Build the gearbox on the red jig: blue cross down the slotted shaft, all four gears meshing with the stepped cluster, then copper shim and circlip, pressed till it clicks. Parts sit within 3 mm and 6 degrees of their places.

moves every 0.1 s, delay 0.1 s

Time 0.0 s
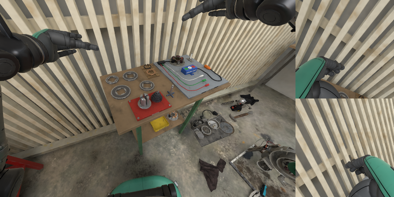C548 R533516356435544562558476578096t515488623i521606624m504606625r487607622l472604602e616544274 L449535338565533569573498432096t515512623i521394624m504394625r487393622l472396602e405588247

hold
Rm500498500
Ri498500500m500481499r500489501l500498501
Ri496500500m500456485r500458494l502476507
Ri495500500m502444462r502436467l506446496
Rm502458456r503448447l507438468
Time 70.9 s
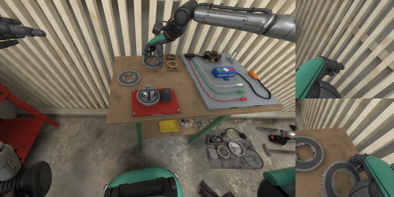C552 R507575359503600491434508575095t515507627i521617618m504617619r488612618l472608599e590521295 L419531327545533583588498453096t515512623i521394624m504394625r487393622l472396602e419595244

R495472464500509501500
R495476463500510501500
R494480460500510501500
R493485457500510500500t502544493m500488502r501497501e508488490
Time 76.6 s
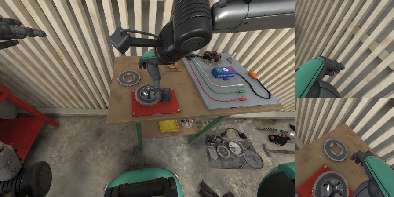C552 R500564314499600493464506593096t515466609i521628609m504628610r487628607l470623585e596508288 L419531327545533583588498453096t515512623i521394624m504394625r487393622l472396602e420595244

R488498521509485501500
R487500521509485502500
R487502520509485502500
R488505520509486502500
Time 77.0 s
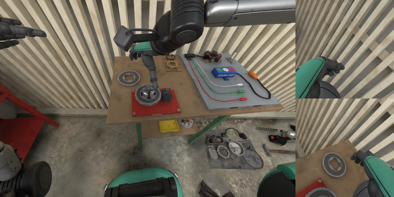C552 R494563324497600505444494583096t515466609i521628609m504628610r487628607l470623585e595509289 L419531327545533583588498453096t515512623i521394624m504394625r487393622l472396602e420595244

R489508519509486502500
R490511518509485502500
R490513517509485501500
R491516516509485501500
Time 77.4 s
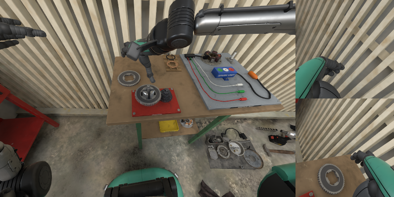C552 R489566332492598516428483567096t515466609i521628609m504628610r487628607l470623585e594513291 L419531327545533583588498453096t515512623i521394624m504394625r487393622l472396602e420595244

R492519514509485502500e500510503
R494521512509486502500
R495522510509486502500
R496519508507488501500
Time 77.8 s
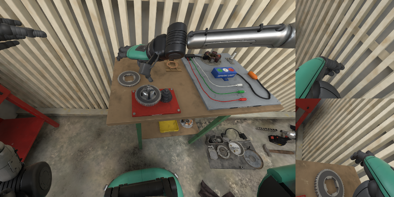C552 R485574339485595526416474547096t515466609i521628609m504628610r487628607l470623585e594518293 L419531327545533583588498453096t515512623i521394624m504394625r487393622l472396602e420595244

R498513506505492501500
R499507503503495501500
hold
hold
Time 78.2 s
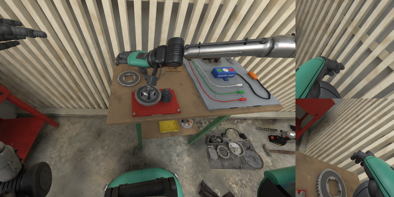C552 R483580341479593531411469532096t515466609i521627609m504628610r487628607l470623585e594522294 L419531327545533583588498453096t515512623i521394624m504394625r487393622l472396602e420595243

hold
R497502503497500498500t500504503i500495504m500496503r500496503l501497503
R495505506493500495500t500505504i500494504m500495504r500495504l501497504
R492507509490499492500m500495504r500495504
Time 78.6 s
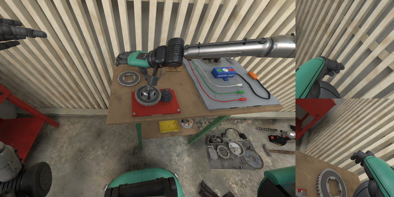C552 R483581342480593530410470533096t515467609i521627610m504627611r487628607l470623586e592521294 L419531327545533583588498453096t515512623i521394624m504394625r487393622l472396602e420595244

R491509511488499491500m501500500l501498503
R491510512487499490500t500512507i500493504m500497501
R491510511487499490500t500501501i500500501m500499501
R491511510487499490500t500506503i500496502m500496502
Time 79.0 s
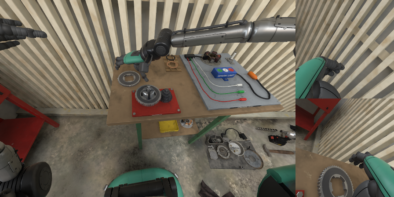C552 R480585346493599514407489535096t515473614i521621614m504624613r487623611l471619591e581516299 L419531327545533583588498453096t515512623i521394624m504394625r487393622l472396602e420595244

R491511509487499491500t500494497i500503498m500500501e469510511
R493513507492499495500t500496498e477510508
R496514504497500498500e488508504
R500513501e496506502
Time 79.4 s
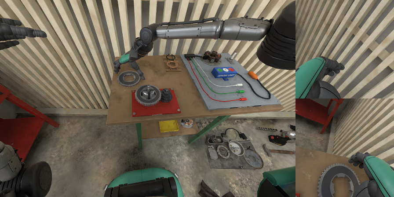C552 R477590349506600497406506534096t515473614i521620614m504622615r487623611l472618592e569521303 L419531327545533583588498453096t515512623i521394624m504394625r487393622l472396602e420595244

R502511500i500501500e500505501
R504508499e503503500
R505502498
hold
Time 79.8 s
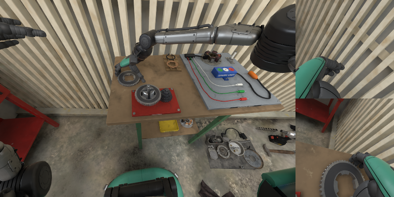C552 R477595349506600496406507534096t515472614i521622614m504622615r487623611l472618592e568523303 L419531327545533583588498453096t515512623i521394624m504394625r487393622l472396602e420595244

hold
hold
Ri500499501
Rt500503502i500496503m500497503r500498502l500497503
Rt500507504i500491506m500491506r500492506l500492507
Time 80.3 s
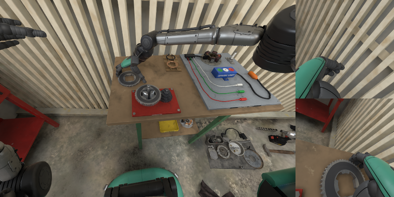C552 R478595349506600497406507534096t515472614i521622614m504623615r487623611l472618592e569522303 L419531327545533583588498453096t515512623i521394624m504394625r487393622l472396602e420595244

R501500501t500512507i500495503m500487508r500488508l500488509
Ri500499500m500500499r500487508l500489508
R502502500i500502498r500488505l500491506
Rt500504502r500500499l500492505
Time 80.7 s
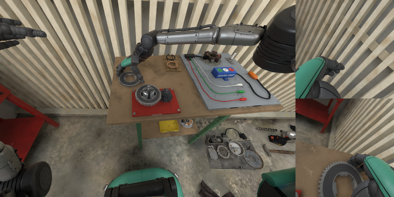C552 R478595349505600497406506534096t515483620i521618616m504618619r487612619l472605601e569523304 L419531327545533583588498453096t515512623i521394624m504394625r487393622l472396602e420595244

Rt500504502r500501499l501493504
Rt500507503r500502499l501493504
Rt500510503l500490504
Rt500511502l500491503
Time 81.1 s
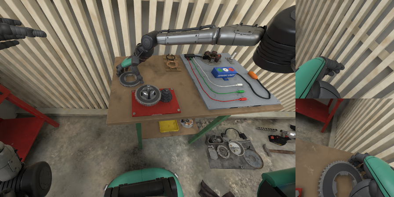C552 R478595349506600497406507534096t515488623i521620615m504621616r487613618l473596606e569523303 L419531327545533583588498453096t515512623i521394624m504394625r487393622l472396602e420595244

Rt500504500r500502499l500496501
Rt500511502i500493503m500495501l500521488
Rt500527503i499485506m500491503r501500500
Rt501542501i499479507m500488503r500497501
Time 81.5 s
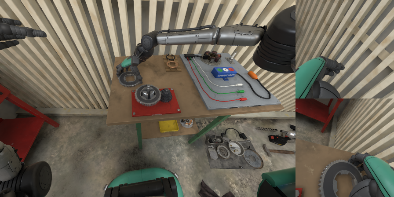C552 R478595349506600497406507534096t515494624i521619616m504620616r487615617l472601604e569523303 L419531327545533583588498453096t515512623i521394624m504394625r487393622l472396602e420595244

hold
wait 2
Rr501497501
Rt501539500
R500502500
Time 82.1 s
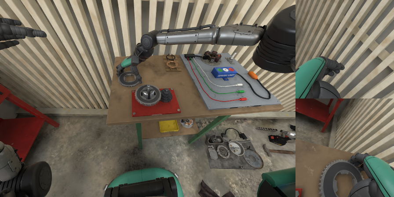C552 R478595349506600497406507534096t515496625i521618616m504619617r487615617l472612597e569523303 L419531327545533583588498453096t515512623i521394624m504394625r487393622l472396602e420595244

R500503500
R500504500
hold
R501505500
R501506500
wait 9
R501505500
R501503500
R500500500
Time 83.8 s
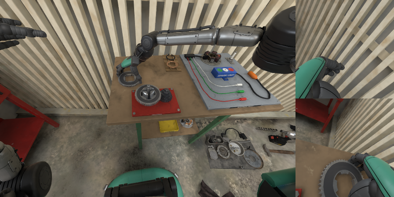C552 R478595350505600497406506534096t515496624i521618616m504619616r487615617l472612597e569523304 L419531327545533583588498453096t515512623i521394624m504394625r487393622l472396602e420595244

R500498500
R500495500
R500492500t500538500i500481506r500496501
R500486500
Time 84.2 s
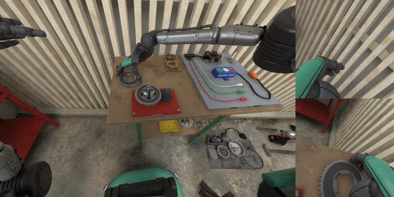C552 R478594349506600496406507534096t516496624i521618616m504619617r487615617l472612597e569523303 L419531327545533583588498453096t515512623i521394624m504394625r487393622l472396602e420595243

R500483500
R500483499m500489503r500494502
R499488499
R499493500
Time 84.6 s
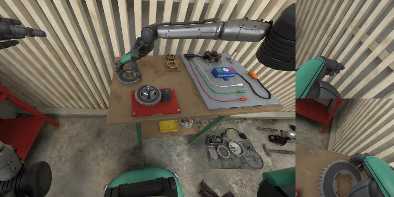C552 R478589349506600497406507534096t516496624i521618616m504619617r487614617l472612597e570521303 L419531327545533583588498453096t515512623i521394624m504394625r487393622l472396602e420595244

R500497500
hold
hold
R501494498500501501500
R502489496500504501500e504489497
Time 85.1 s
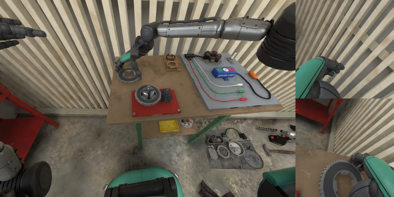C552 R478588349506600496406507534096t516496624i521618616m504619617r487614617l472612597e570520303 L419531327545533583588498453096t515512623i521394624m504394625r487393622l472396602e420595244

R504482493501508500500e506479494
R505475490501511500500t499538501r501494502e509474491
R507468487500514500500
R508465486500516501500
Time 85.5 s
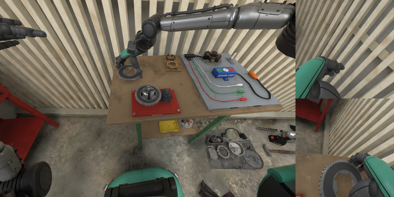C552 R480581346505600496411507546096t515496625i521618616m504619617r487614617l472612597e572514301 L419531327545533583588498453096t515512623i521394624m504394625r487393622l472396602e420595243

R509465484500518501500
R511468481500518500500e510469482
R513472476500517500500e511470480
R515479472500517500500e513474479
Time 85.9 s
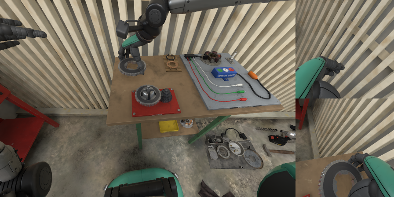C552 R485568339504600495426506567096t515496624i521618616m504619617r487614617l472612597e578501294 L419531327545533583588498453096t515512623i521394624m504394625r487393622l472396602e420595243

R518487469500518500500
R519494467500518500500e516489483
R519497467500517500500e517496487
R518499468500517500500e516502491
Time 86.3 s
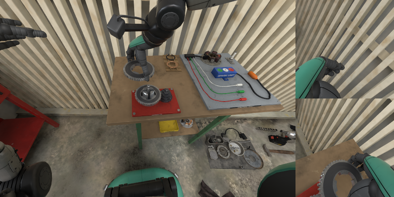C552 R493564326502600495446505584096t515496624i521618616m504619617r487614617l472612597e584492286 L419531327545533583588498453096t515512623i521394624m504394625r487393622l472396602e420595243

R517499470500516500500e514505494
R515504473499513500500e510503495
R510510482499507500500
R506516490
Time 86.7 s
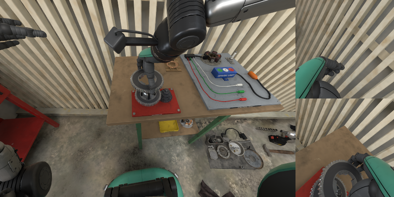C552 R500566315500600495465505594096t515496624i521618616m504619617r487614617l472612597e591493282 L419531327545533583588498453096t515512623i521394624m504394625r487393622l472396602e420595244

R502515496500500499500
R500510499
hold
hold
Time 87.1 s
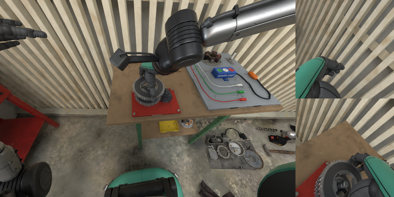C552 R501572313501600495466505594096t515496624i521618616m504619617r487614617l472612597e591495284 L419531327545533583588498453096t515512623i521394624m504394625r487393622l472396602e420595243

hold
hold
R500501499500501499500
R500505498499502498500
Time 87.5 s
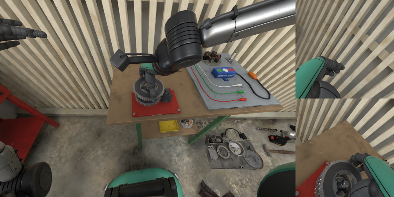C552 R501572313501600495466506594096t515496624i521618616m504619617r487614617l472612597e591495284 L419531327545533583588498453096t515512623i521394624m504394625r487393622l472396602e420595243

R500507499
R499507499
R500508499
R500509499
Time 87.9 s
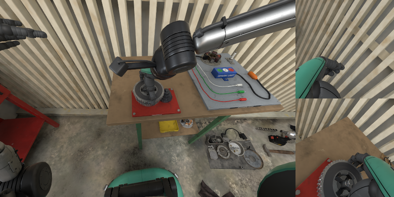C552 R501576313503600494467507594096t515496625i521618616m504619617r487614617l472612597e589496286 L419531327545533583588498453096t515512623i521394624m504394625r487393622l472396602e420595243

R500510499r501493503e496502503
R500508499e497500502
Re499500501
Rr501497501
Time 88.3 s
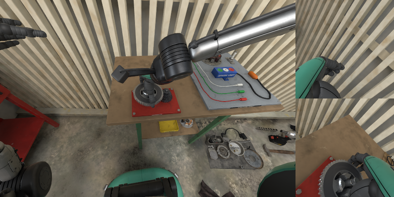C552 R501580312503600493467507594096t515496625i521618616m504619617r487614618l472612597e587497287 L419531327545533583588498453096t515512623i521394624m504394625r487393622l472396602e420595243

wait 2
R501501499t499528502i500486505m500492502r501497501
Rt500509502i500495502m500497501r500499500
Rt500499500i500501500m500501500r500501500
R500500499t500498499i500501499m500501499r500501499l500502499
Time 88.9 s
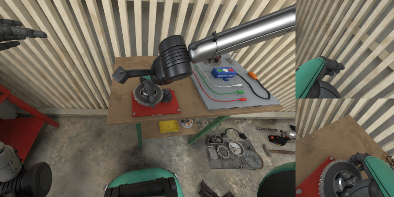C552 R501580313503600493467507594096t515496624i521619615m504620617r487615617l472612597e587497287 L419531327545533583588498453096t515512623i521394624m504394625r487393622l472396602e420595243

Rt500498499i500502498m500502498r500502499l500503498
Rt498498499i500502498m500502498r500502498l500503497
Rt500493496i500506495m500506495r500507495l500504496
Rt500483492i500507494m500506495r500508493l499505496
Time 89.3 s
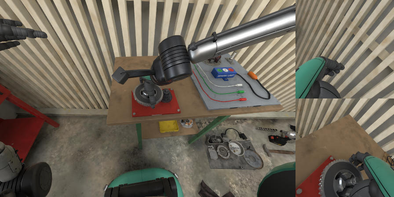C552 R501580313503600493467507594096t515493624i521622613m504622615r487617616l472614595e587497287 L419531327545533583588498453096t515512623i521394624m504394625r487393622l472396602e420595243

Rt499481491i500505496m500504497r500507494
Rt498484492i500501500m500500501l499504496
Rt501491494i500498502m500498502l499504496
Rt502495497i500497503
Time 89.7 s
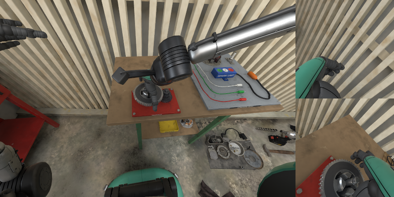C552 R501580313503600494467507594096t513474615i522628608m504627611r487625609l471619591e587497287 L419531327545533583588498453096t515512623i521394624m504394625r487393622l472396602e420595243

Rt502497498
hold
R500499500
R500494500
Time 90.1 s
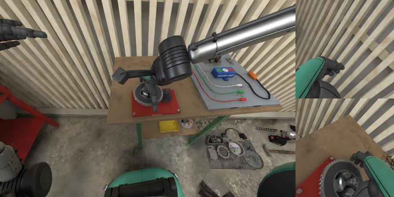C552 R501580313503600494467507594096t515469611i521625611m504626612r487626609l471622588e587497287 L419531327545533583588498453096t515512623i521394624m504394625r487393622l472396602e420595243

R500488500
R500477500
R501468501e509489487
R506466510501497499500e512493486
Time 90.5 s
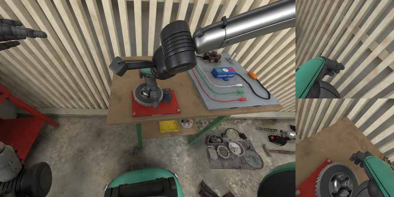C552 R501573313503600494468507594096t515468611i521625611m504626612r487626609l471622588e589496286 L419531327545533583588498453096t515512623i521394624m504394625r487393622l472396602e420595243

R512471521502494498500e518506491
R517482532504489497500e521518497
R521495539506486496500e520520498
R523503542507484495500e516518498
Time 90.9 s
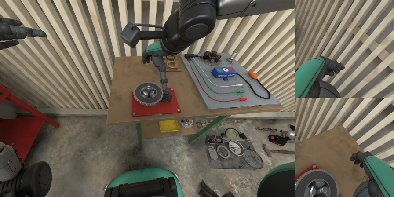C552 R506563323506600499457504590096t515468611i521625611m504626612r487626609l471622588e596497282 L419531327545533583588498453096t515512623i521394624m504394625r487393622l472396602e420595244

R523506542507484494500e513515498
R522509541507484494500e511514499
R522512540507483495500e507514501
R522515539507483495500
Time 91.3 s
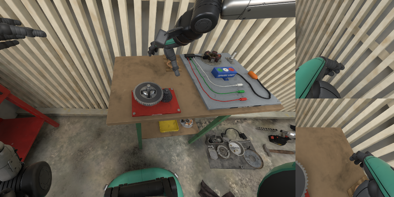C552 R515566342513599511436500577096t515468611i521625611m504626612r487626609l471622588e601504281 L419531327545533583588498453096t515512623i521394624m504394625r487393622l472396602e420595244

R522517538507484495500
R521519538507484495500
R521519538507484495500
R521518538508484495500
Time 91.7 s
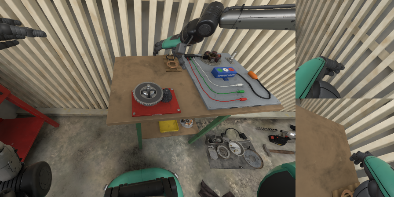C552 R524574359515596523419498559096t515468611i521625611m504626612r487626609l471622588e603511283 L419531327545533583588498453096t515512623i521394624m504394625r487393622l472396602e420595244

R521518537508484495500e497514508
R520517534507485495500e495512508
R517514529506487496500
R512510521504491497500
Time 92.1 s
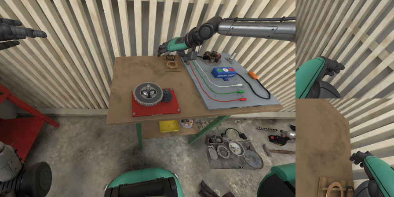C552 R532581375515592536408499540096t515468611i521625611m504626612r487626609l471622588e601517287 L419531327545533583588498453096t515512623i521394624m504394625r487393622l472396602e420595244

R507506513503494498500
R503502505
R501500501
hold
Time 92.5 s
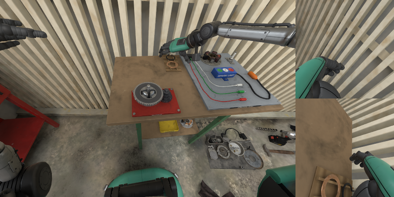C552 R535584380513591540405500533096t515468611i521625611m504626612r487626609l471622588e600521289 L419531327545533583588498453096t515512623i521394624m504394625r487393622l472396602e420595243

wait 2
Rt500502501i499497502m500492503r500498501
Rt500507506i496491507m499462504r500480507l500493507
Rt501513509i495485510m500431486r500435498l503460519
Rt498517510i495484510m502432466r502422472l507427503
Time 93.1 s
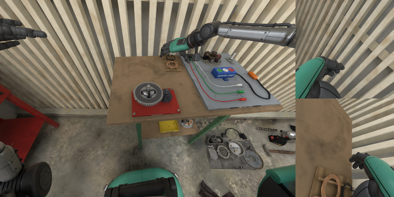C552 R535584380514591540406500533096t515472615i519620616m503602617r487614613l471618592e600521289 L419531327545533583588498453096t515512623i521394624m504394625r487393622l472396602e420595244

Rt500513506i497488506m503457461r503440455l508427469
Rm502485477l505456456
Rt501503501m500497492r501494483l501489469
Rm500498495r500499495l500500488
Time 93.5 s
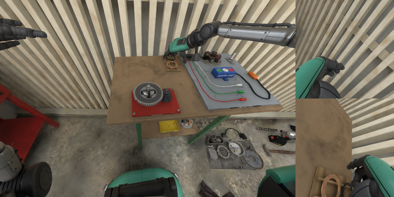C552 R535584380514591540406500533073t515488623i515606623m506545579r490541573l478538567e600521289 L419531327545533583588498453096t515512623i521394624m504394625r487393622l472396602e420595243

Rr500500498l501501496
Rr500500496l501500497
Rr500500498
Rr500500498
Rr500500498
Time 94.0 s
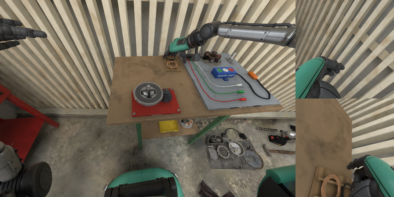C552 R535584380514591540406500533071t515488623i515606623m506543575r490540567l479539559e600521289 L419531327545533583588498453096t515512623i521394624m504394625r487393622l472396602e420595243

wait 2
R500504502t500510502i500489502
R500508504
R499512505499499499500t500509501
R499514505t500501500
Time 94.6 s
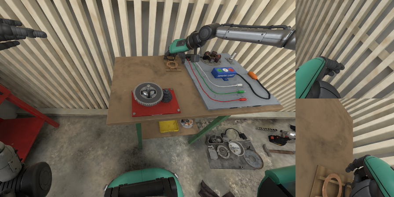C552 R535586382514591540405500533058t515496625i515596625m506543575r490540566l479539559e599522290 L419531327545533583588498453096t515512623i521394624m504394625r487393622l472396602e420595244

R500512504t500511501i500488501m500500498r500500499l500501499
R500510502t500501500i500499500m500501500r501500500l500501500
R500508501t500509501i500492501m500500499r500500499
R500507500t500497499i500506499m500500501r500500501l500500501
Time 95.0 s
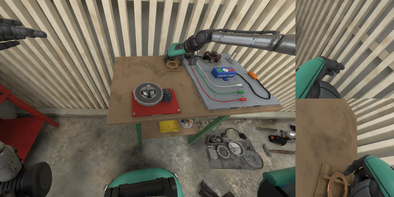C552 R534591383514591539405501532049t515502625i515590626m506544574r490540566l478540559e597525291 L419531327545533583588498453096t515512623i521394624m504394625r487393622l472396602e420595243

R500504500
hold
hold
hold
Rt500506500i500494500
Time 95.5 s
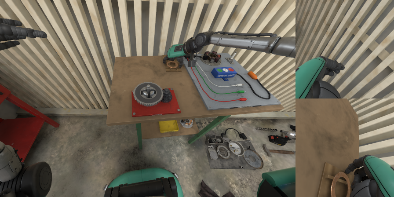C552 R534593383514591540405501532054t515500624i515594625m506543574r490540567l478539560e597526292 L419531327545533583588498453096t515512623i521394624m504394625r487393622l472396602e420595243

Rt500511500i500488500
Rt500505501i500495501m500500499r500500499
Rt500501500i500498500m501500500
Rt500502500i500497500
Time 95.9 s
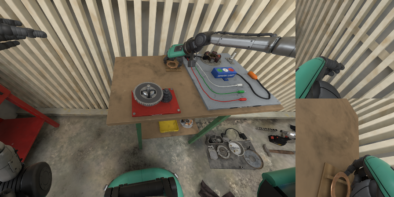C552 R534593383514591540405501532044t515506625i515587626m506543574r490540566l478539560e597526292 L419531327545533583588498453096t515512623i521394624m504394625r487393622l472396602e420595244

Rt500507500i501492500m500500498r500500498l501500498
Rt500508500i500492500m500500497r500500497
Rm500500497l501500497
Rm500500497r500500497
Ri501493500m500500497r500500497l500500498
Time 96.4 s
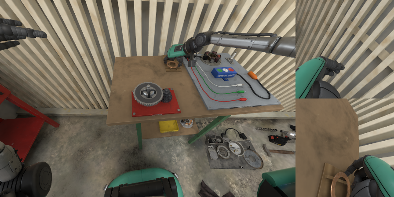C552 R534593383514591540405501532041t515508625i515585626m507543571r490540563l479539557e597526292 L419531327545533583588498453096t515512623i521394624m504394625r487393622l472396602e420595244

Rm500500497l500500498
R500497500m500500497r500500497l500501498
R500492499
R500487499m500500497r500501498l500501498
